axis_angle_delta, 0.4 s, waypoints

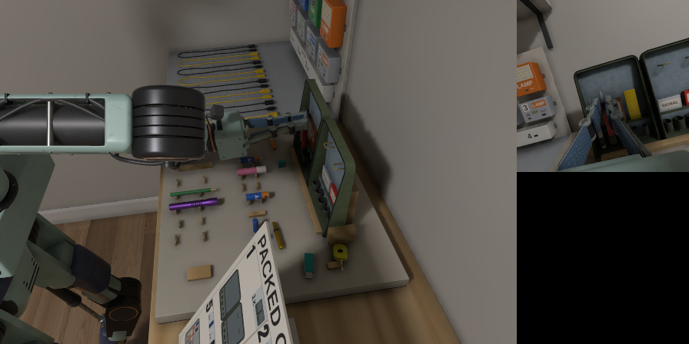R 618 183 134, 100 -1 10, -1 -100 -2, 11. Base. Camera 449 -481 618, 8 73 -68, 99 -15 -4

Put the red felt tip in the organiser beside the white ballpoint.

position: 0.0 0.0 -0.6; rotation: -0.44 0.90 0.00 0.2; gripper: 0.8
base: 0.0 0.0 0.0
